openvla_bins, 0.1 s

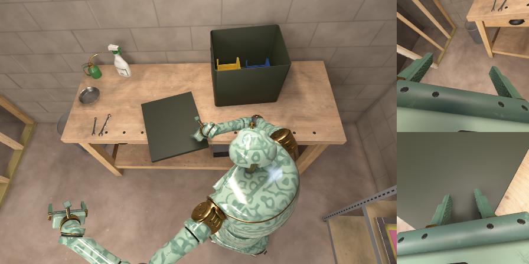R -22 6 1467, -45 8 89, 57 -74 35, 44. L -563 317 1018, -54 -26 80, 82 9 57, 110. Camera 1327, -6 -48 -87

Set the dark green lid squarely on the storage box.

130 129 127 128 128 128 102 128 128 128 128 128 128 255
